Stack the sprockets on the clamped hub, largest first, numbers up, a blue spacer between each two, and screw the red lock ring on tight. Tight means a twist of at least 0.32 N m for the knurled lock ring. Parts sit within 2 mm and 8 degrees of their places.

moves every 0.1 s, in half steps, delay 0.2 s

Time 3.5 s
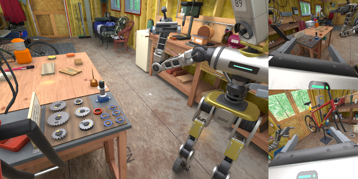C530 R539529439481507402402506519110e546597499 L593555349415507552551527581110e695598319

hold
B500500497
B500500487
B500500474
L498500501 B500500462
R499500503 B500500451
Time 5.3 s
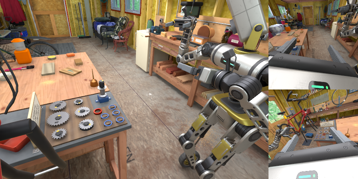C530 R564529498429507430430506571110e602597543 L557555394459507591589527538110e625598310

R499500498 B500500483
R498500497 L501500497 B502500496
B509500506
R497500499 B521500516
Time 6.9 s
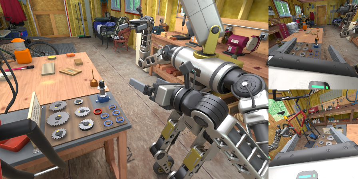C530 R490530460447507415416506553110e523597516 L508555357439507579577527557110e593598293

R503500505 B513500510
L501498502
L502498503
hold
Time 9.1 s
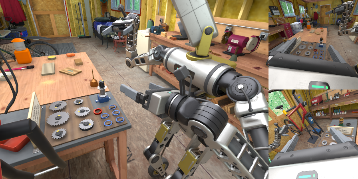C530 R475533438457521412412513546110e499591505 L503555350435507576575527561110e590598289

R483524457514502488500e478474494
R482528460514504488500e485472497
R483530461516506489500e487466501
R482534464516506489500e487464498
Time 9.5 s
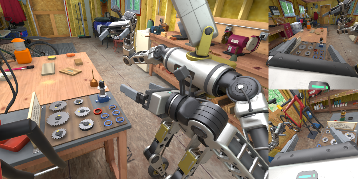C530 R471537429459533415414516548110e494585504 L503555350435507576575527561110e590598288

R481536470516508489500e487470498
R481540474519510489500e488470500
R479542479519512489500
R479544482517514490500
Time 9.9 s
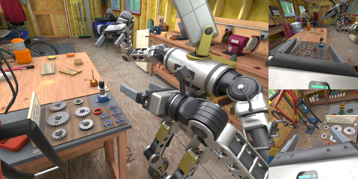C530 R467544421459547422418518554110e491578504 L503555349435507576575527561110e590598289

R476546490517516490500e497470504
R477546497517518490500e500472509
R476546502516518491500e504470507
R476548506515518494500e507474508
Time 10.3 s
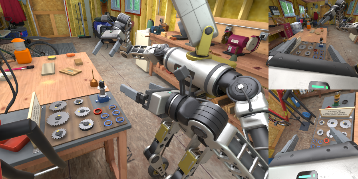C530 R463554417456561434425515564110e490572505 L503555350435507576575527561110e590598289

R475548512515520494500e507474508
R477546517514520492500e505482509
R478542522512520493500e508482510
R479542523513518495500e507484508
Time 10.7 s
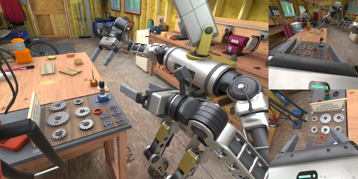C530 R457564419451570448436511576110e491566507 L503555350435507576575527561110e590597289

R481540524511518496500e508484510
R484538525509518495500e508488510
R485534527509518495500e508492510
R487532526507516496500e509490509 Le500498500
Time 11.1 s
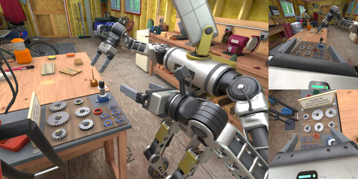C530 R453572423448576460446507584110e493562508 L503555350435507576575527561110e590597289

R489530525507514496500e508494507
R490526524505512497500e507498505
R493522520505510497500e507494505 Le500502500
R494518517503508498500e507494505
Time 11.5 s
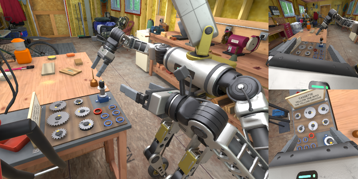C530 R450580429446580473458503591110e495561510 L503555350435507576575527561110e590597289

R494514515503508498500e506498503
R497514511503506498500e503500501
R497508506502504499500e501500502
R497504504e503500501
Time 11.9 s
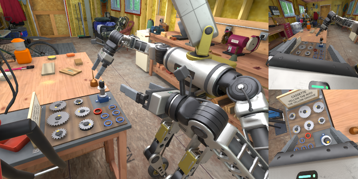C530 R449584433446582479464501593110e496560511 L503555350435507576575527561110e590598289

Re501500502
hold
hold
R492506490 L508500486
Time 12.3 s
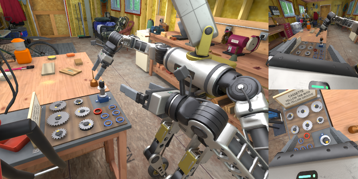C530 R448585434446582480466500594110e497560511 L503555350435507576575527561110e590598289

R480512481502500499500 L516500468
R463528466503504496500 L525500447
R446542452504506491500 L531500437
R433560441505508484500e431512426 L528500443
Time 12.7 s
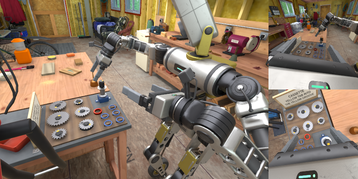C530 R446587432447582481466500594110e494560510 L505555346435507576575527561110e593598289

R427572435507508480500 L521500459
R426578436507510480500 L511500478
R428584437504510479500
R429588439504510479500
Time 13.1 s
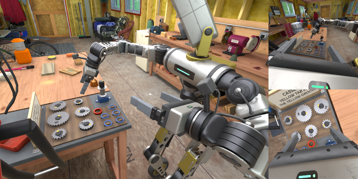C530 R431601418457589488472499596110e481563495 L511554334435507576574527561110e600599289

R432586439504510479500
R439578445504508482500
R447568454503508485500
R462548469501506490500
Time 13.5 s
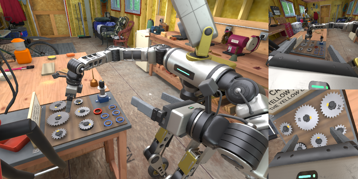C530 R418617407469595493478500598110e471569473 L511555334435507576575527561110e600599289

R478530480502504495500
R489512492
R496502497500500500500
hold
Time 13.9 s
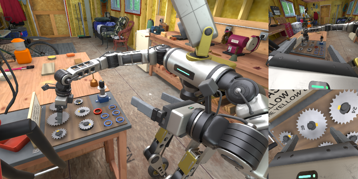C530 R409628399478597497483499599110e469573457 L511555334435507576575527561110e600599289

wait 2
R497510499
R496520500
R497526499497500499500
R499522498
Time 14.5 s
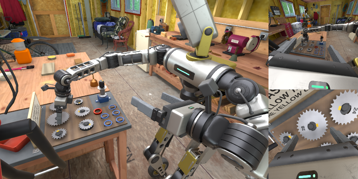C530 R409629399478597497483499598110e469573455 L511555334435507576575527561110e600599289

R500516500
R500510500
hold
R500502500500500500488
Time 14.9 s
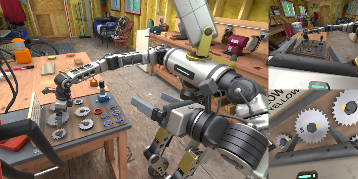C530 R408634399478597495483501598110e469575455 L511555334435507576575527561110e600599289

hold
hold
hold
R500498500
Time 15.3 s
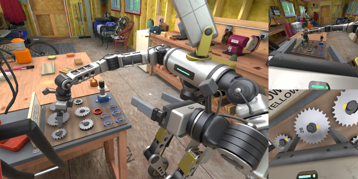C530 R408634399478597495483501598105e469576455 L511555334435507576575527561110e600599289

R500486500
R504468503500504500490
R515444510500520500500 L502500499
R531424522500540500500
R546414538500562500500
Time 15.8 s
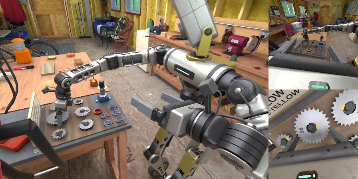C530 R408631399478597496484501599105e469574456 L511555334435507576575527561110e600599289

R561416553502580499500
R571424561502588499500
R574434567500590500500
R576446574499590498500e512472555
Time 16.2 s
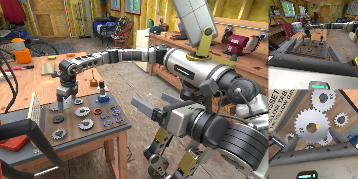C530 R418615407478597505526501597105e469568464 L511555334435507576575527561110e600599289

R579456580501586497500e519452567 Le505494504
R582468585501568497500e530450579
R586482589501548497500e540470588
R581494583501526497500
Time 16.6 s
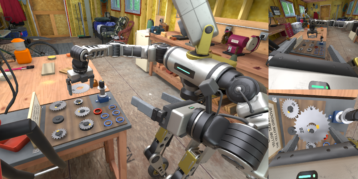C530 R434602422485597517579501561105e472561477 L511554334435507576575527561110e601598290

R572504572
R552508551
R531506531
R515504515
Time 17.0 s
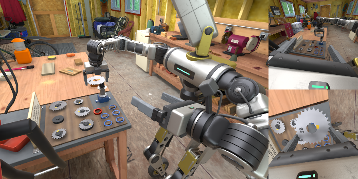C530 R449600438490597520591501542105e481558495 L511555334435507576575527561110e601598289

hold
hold
hold
R502504499
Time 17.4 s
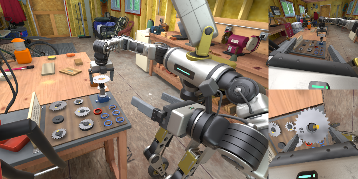C530 R455601444490597520591500542105e484559500 L511555334435507576575527561110e601598289

R503510501
R502514503
R502516503
R500518500
R500520500
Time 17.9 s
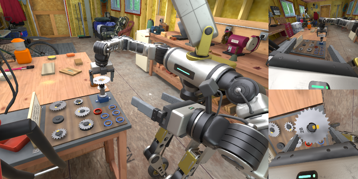C530 R455603444491597520591500542105e485559500 L511555334435507576575527561110e601598289

R500524500
R500528500
R500530500
R500528500
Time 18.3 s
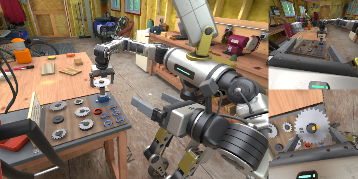C530 R455608444490597520591500542105e485561500 L511555334435507576575527561110e601598289

R500520500
R500512500
R500506500
hold
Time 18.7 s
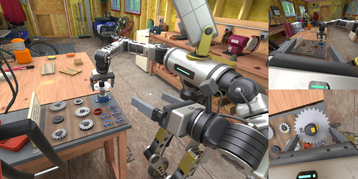C530 R455613444490597520591500542105e485562500 L511555334435507576575527561110e601598289

hold
R500502500500500500510
hold
hold
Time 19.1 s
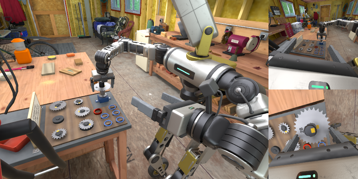C530 R455614444490597520591500542105e485562501 L511555334435507576575527561110e601598289

hold
R500492500
R500480500
R501466497501492502500
R503452494505482502500
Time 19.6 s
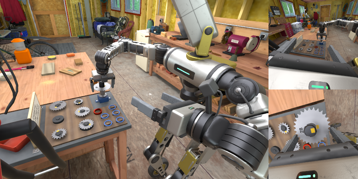C530 R455614444490597520591500542110e485562501 L511555334435507576575527561110e601598289

R516460480509470504500
R529486458510460506500
R540524441512450509460
R545560434514440513460e467512452
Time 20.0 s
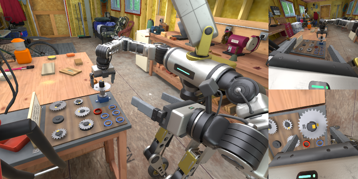C530 R457606442486596522585500553110e484560499 L511555334435507576575527561110e601598289

R542578440512438514460
R532580455509444516500
R521570472505456513500
R511548487504470507500
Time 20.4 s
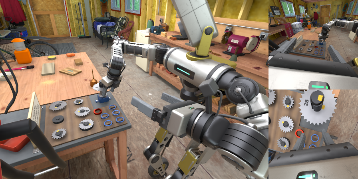C530 R465616429468592522556500583052e477563489 L511555334435507576575527561110e601598289

R503526494502484503500
R501510497
R500502500500498500500
hold
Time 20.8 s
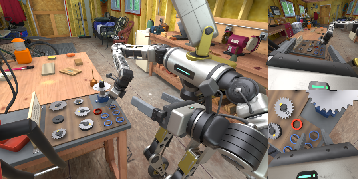C530 R468627425457589516535500594052e476568486 L511555334435507576575527561110e601598289

hold
R498508501
R498518501
R498524501
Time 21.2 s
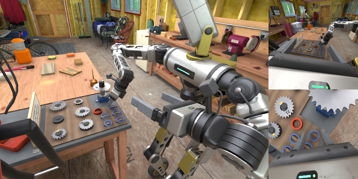C530 R468627425457589515533500594052e476568486 L511555334435507576575527561110e601598289

R500522500
R500516500
R500510500
hold
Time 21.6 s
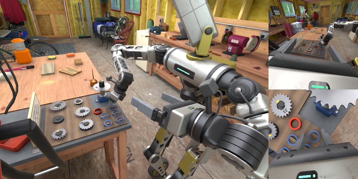C530 R468631425457589516534500594052e476570486 L511555334435507576575527561110e601598289

R500500500498500501484
hold
R500500500
hold
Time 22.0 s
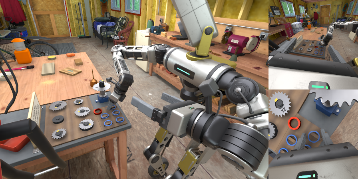C530 R468632425457589515534500594039e476571486 L511555334435507576575527561110e601598289

R500498500502500499496
R500486500
R498470501
R497444504498496501500e504468516
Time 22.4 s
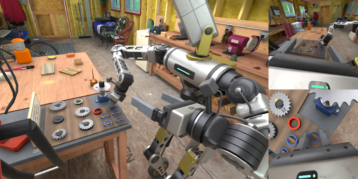C530 R468632425457589515534500594039e476571486 L511555334435507576575527561110e601598289

R493418508500492500500
R484398520500490500500
R475390532500488500500
R461400554500486500500
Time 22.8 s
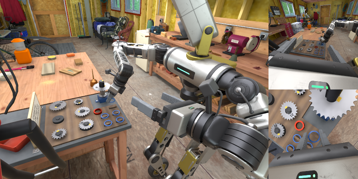C530 R467618426457589513530500595039e477565489 L511555334435507576575527561110e601598289

R449420569500486500500
R444454577500486500500
R447484573500488500500
R459502555502492499500
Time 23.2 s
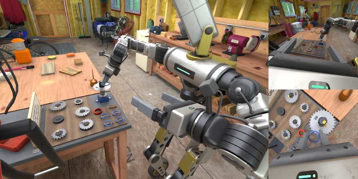C530 R458599439456589508520501598039e488558503 L511555334435507576575527561110e601598289

R475506532503496501500
R487504514501498502500
R496502505
hold
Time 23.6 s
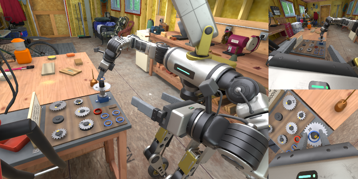C530 R451599449456589507515500599039e498559512 L511555334435507576575527561110e601598289

hold
hold
R501504497
R501510497
R499516498
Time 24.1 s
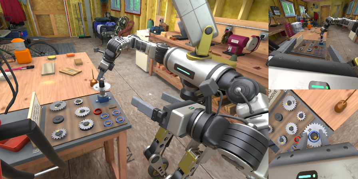C530 R450599449455589506515500599039e499560513 L511555334435507576575527561110e601598289

R499518498
R500518500
R500518500
R500522500
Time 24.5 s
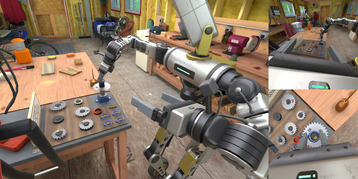C530 R450602449455589506515500599039e498560513 L511555334435507576575527561110e601598289

R500526500
R502528499
R502528499
R500520500
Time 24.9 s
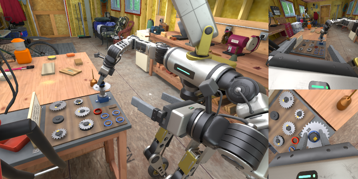C530 R450606449455589506515500599039e499561513 L511555334435507576575527561110e601598289

R500512500
R500506500
hold
hold
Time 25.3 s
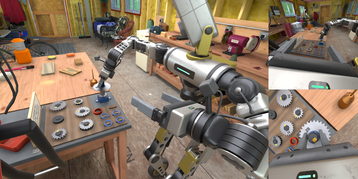C530 R450611449455589506515500599039e499561513 L511555334435507576575527561110e601598289

R500502500500500500511
hold
hold
hold
R500494500500500500540
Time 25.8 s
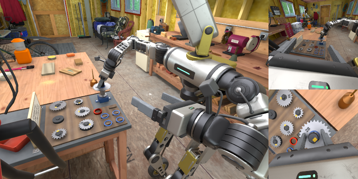C530 R450611448455589506515500599050e499561513 L511555334435507576575527561110e601598289

R500484500500500500540
R494472497500500500528
R484464493 L500500500
R460474486
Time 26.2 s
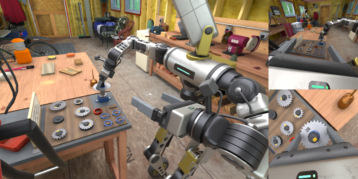C530 R450610449455589507515500599090e499561513 L511555334435507576575527561110e601598289

R425494473500502500500e454494462 Le502500499
R400516464501508502500e438494443
R388528459501514506500
R387538458502520508500
